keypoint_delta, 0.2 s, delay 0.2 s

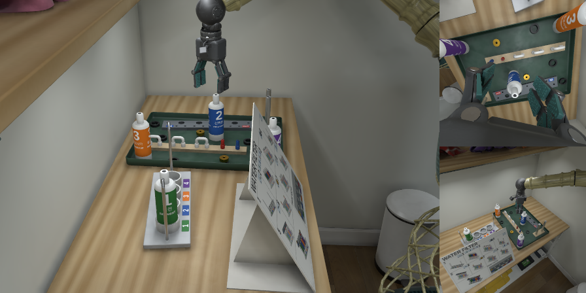R -29 525 1374, -1 100 0, -83 0 56, 76. Base. Camera 1557, 0 48 88, 100 0 0

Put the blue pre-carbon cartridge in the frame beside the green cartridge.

R516520565500501500500501500 B500500500
